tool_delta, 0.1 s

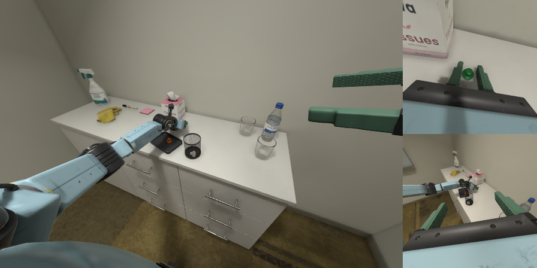R 207 83 203, -61 31 72, 71 -18 68, 110. L -113 462 701, 35 52 78, 91 0 -41, 32. Camera 495, 0 62 79, 100 0 0

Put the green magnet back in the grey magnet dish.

R500500500 L497500506500500500500
